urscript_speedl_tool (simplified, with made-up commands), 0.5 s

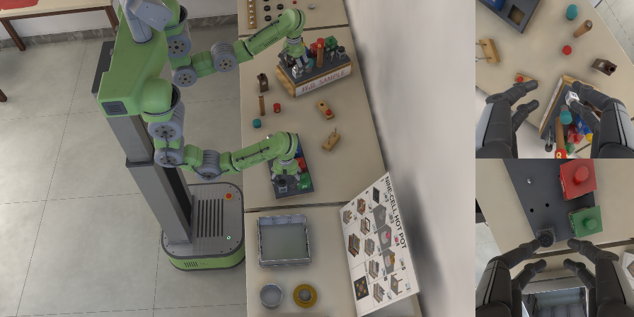R 24 1500 923, 0 100 0, 99 0 -12, 41, tips 19 -29 146, 18 28 147, -18 22 146, -18 -22 145. L 91 1361 1406, 1 100 0, -70 0 71, 53, tips 18 34 147, 18 -34 147, -18 -34 147, -18 34 147. Base. Camera 1612, -9 82 57, 99 11 0

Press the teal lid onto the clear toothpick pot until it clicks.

right: speedl(in_tool([0.026, 0.147, -0.091, 0.00, 0.01, -0.83]), a=5)
right: rq_move(174)
right: set_thumb([-0.001, 0.002, 0.000])
right: set_index([0.000, 0.000, 0.000])
right: set_middle([0.000, 0.003, 0.000])
right: set_ring([0.000, -0.002, 0.000])
left: speedl(in_tool([0.163, -0.013, 0.147, 0.00, 0.01, 1.40]), a=5)
left: rq_move(148)
left: set_thumb([0.000, 0.000, 0.000])
left: set_index([0.000, 0.000, 0.000])
left: set_middle([0.000, 0.000, 0.000])
left: set_ring([0.000, 0.000, 0.000])
set_base([0.000, 0.000, 0.000])
